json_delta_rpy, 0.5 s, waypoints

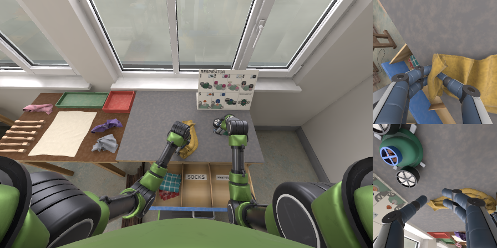R 530 -195 892, 25 27 -93, -92 37 -14, 29, tips 0 -24 145, 12 22 147, -12 23 147. L 411 48 798, -31 28 -91, 67 -61 -42, 1, tips 0 8 142, 12 -10 145, -12 -10 145. Base. Head 0 57. Camera 102 0 1601, 54 0 -84, 0 -100 0

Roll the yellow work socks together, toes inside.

{"right": {"position": {"x": -0.2, "y": 0.0, "z": 0.0}, "grip": 0.24, "thumb": {"thumb_x": 0.0, "thumb_y": -0.1, "thumb_z": 0.0}, "index": {"index_x": 0.0, "index_y": -0.5, "index_z": -0.3}, "middle": {"middle_x": 0.0, "middle_y": 0.8, "middle_z": 0.4}}, "left": {"position": {"x": 2.8, "y": -3.1, "z": 0.1}, "rotation": {"roll": 15.8, "pitch": 16.7, "yaw": 2.4}, "grip": 0.00, "thumb": {"thumb_x": 0.0, "thumb_y": -8.2, "thumb_z": -3.6}, "index": {"index_x": 0.0, "index_y": 8.1, "index_z": -3.3}, "middle": {"middle_x": 0.0, "middle_y": 7.0, "middle_z": -3.1}}, "base": {"forward": 0.1, "left": 0.0, "turn_left": 0.0}}
